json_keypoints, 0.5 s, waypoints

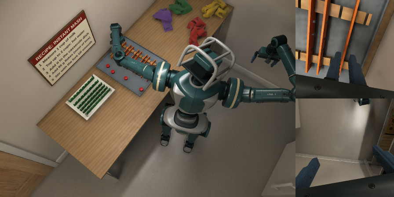R 313 -364 1161, 0 0 -100, 0 100 0, 110. L 413 654 869, -1 0 -100, 35 94 0, 17. Base. Camera -610 72 2379, 38 14 -91, 27 -96 -3
{"right": {"points": [313.3, -364.3, 1280.7, 313.3, -429.3, 1160.7, 313.3, -299.3, 1160.7]}, "left": {"points": [413.9, 654.0, 989.0, 419.4, 671.3, 868.9, 406.4, 636.5, 869.1]}, "base": [0.0, 0.0, 0.000]}

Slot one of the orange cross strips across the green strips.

{"right": {"points": [313.2, -364.5, 1280.8, 313.2, -429.4, 1160.8, 313.2, -299.4, 1160.8]}, "left": {"points": [414.6, 653.7, 953.4, 421.5, 671.1, 833.4, 408.5, 636.4, 833.3]}, "base": [-0.1, 0.0, 0.000]}
